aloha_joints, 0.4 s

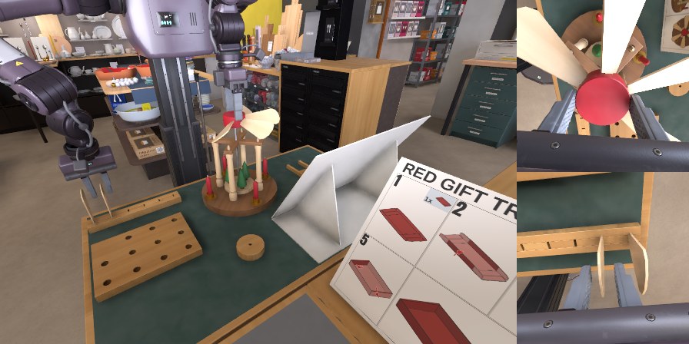R joints 62 72 -97 106 -68 -12 -58, 317 -351 109, -17 0 -98, 0 -100 0, 26. L joints 104 18 -110 108 -71 8 81, 405 27 278, 0 0 -100, 99 -15 0, 63. Torso joints 886. Base. Camera 1029 -288 483, -73 46 -50, 54 84 -3
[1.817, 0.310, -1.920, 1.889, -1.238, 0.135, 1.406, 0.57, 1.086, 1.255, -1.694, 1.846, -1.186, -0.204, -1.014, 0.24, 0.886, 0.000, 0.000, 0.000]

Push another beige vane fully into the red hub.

[1.817, 0.309, -1.921, 1.889, -1.238, 0.133, 1.406, 0.48, 1.013, 1.187, -1.722, 1.742, -1.084, -0.230, -1.060, 0.24, 0.886, 0.000, 0.000, 0.000]
